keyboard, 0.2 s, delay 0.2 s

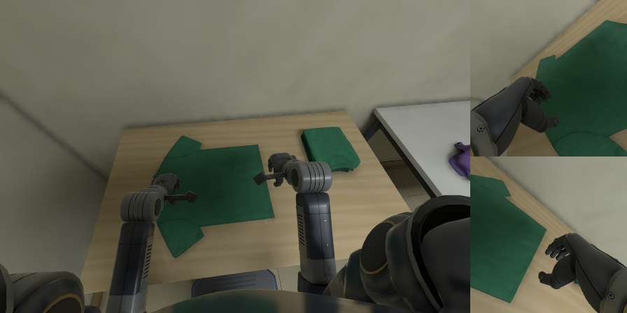R 134 569 298, 0 100 0, -12 0 99, 41, tips 15 19 124, 21 75 125, 4 75 125, -12 76 122, -27 78 109. L -207 618 252, 0 100 0, 12 0 -99, 41, tips 15 -19 124, 21 -75 125, 4 -75 125, -12 -76 122, -27 -78 109. Base. Camera 1548, 0 83 55, 100 0 0

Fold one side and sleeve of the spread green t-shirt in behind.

R> a2 f27 s14 L> d1 f16 s31
